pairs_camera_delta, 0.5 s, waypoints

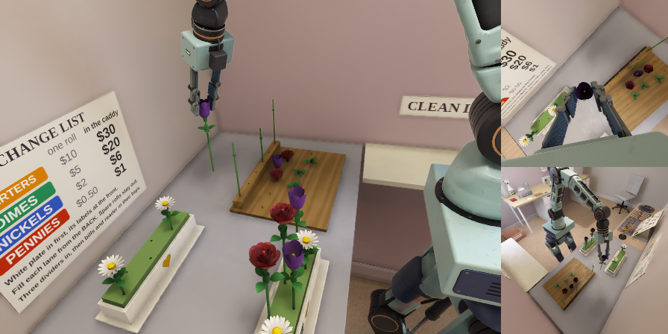R -118 -158 760, -18 63 76, 77 -39 50, 34. Base. Camera 615, -8 -84 -54

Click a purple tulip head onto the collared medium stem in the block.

position x=-91 y=+48 z=-58 rotation rx=-0.8 ry=-15.3 rz=-8.7 grip=-21 | base forward=+0 left=+0 turn_left=+0.0
